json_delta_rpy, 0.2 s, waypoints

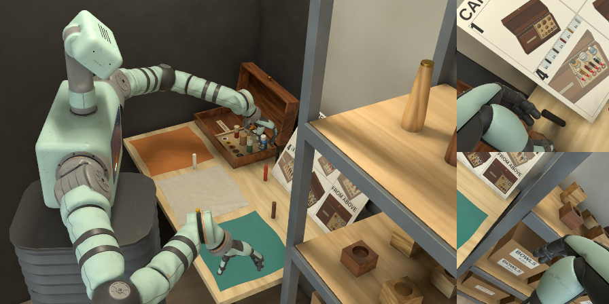R 400 -259 202, 0 0 -100, 99 17 0, 81, tips 13 -10 103, 18 89 104, 3 90 105. L 554 419 118, 0 -1 -100, -98 -19 1, 30, tips 13 -18 105, 18 -61 106, 4 -61 106. Base. Camera 313 -1149 1218, 5 81 -59, 100 -6 0

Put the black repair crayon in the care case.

{"right": {"position": {"x": 0.1, "y": 0.1, "z": -0.1}, "rotation": {"roll": 0.1, "pitch": 0.0, "yaw": 0.0}, "thumb": {"thumb_x": -0.1, "thumb_y": 0.1, "thumb_z": 0.0}, "index": {"index_x": 0.0, "index_y": -0.1, "index_z": 0.0}, "middle": {"middle_x": 0.0, "middle_y": -0.1, "middle_z": 0.0}}, "left": {"position": {"x": 36.1, "y": 5.5, "z": -6.8}, "rotation": {"roll": 0.6, "pitch": -0.3, "yaw": 5.5}, "grip": 0.38, "thumb": {"thumb_x": 0.1, "thumb_y": 0.3, "thumb_z": 0.0}, "index": {"index_x": 0.0, "index_y": -0.1, "index_z": 0.0}, "middle": {"middle_x": 0.0, "middle_y": 0.2, "middle_z": -0.1}}}
